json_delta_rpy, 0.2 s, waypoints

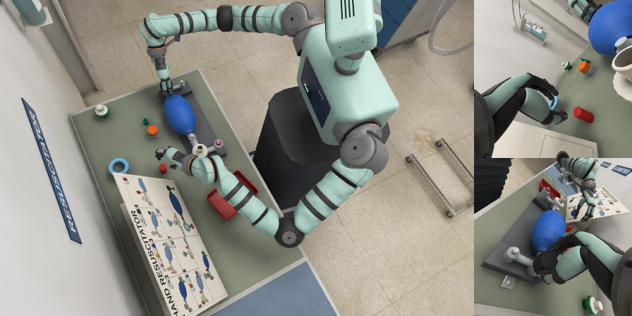R 518 -275 91, 0 0 -100, 10 100 0, 39, tips 13 13 104, 20 64 105, 5 64 105. L 584 21 99, 41 -18 -89, -56 73 -40, 35, tips 13 -16 105, 20 -63 105, 5 -63 105. Base. Camera 576 465 1156, -19 -34 -92, -95 30 8

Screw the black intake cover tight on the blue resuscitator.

{"right": {"position": {"x": -0.5, "y": -0.4, "z": 0.2}, "rotation": {"roll": 0.0, "pitch": -0.1, "yaw": -27.1}, "grip": 0.29, "thumb": {"thumb_x": 1.8, "thumb_y": 19.0, "thumb_z": -3.8}, "index": {"index_x": -0.9, "index_y": -10.0, "index_z": -2.0}, "middle": {"middle_x": 0.0, "middle_y": -11.1, "middle_z": -2.9}}, "left": {"position": {"x": -0.3, "y": 0.0, "z": 0.0}, "thumb": {"thumb_x": 0.0, "thumb_y": 0.2, "thumb_z": 0.0}, "index": {"index_x": 0.5, "index_y": -0.2, "index_z": 0.1}, "middle": {"middle_x": -0.1, "middle_y": 0.5, "middle_z": 0.1}}}
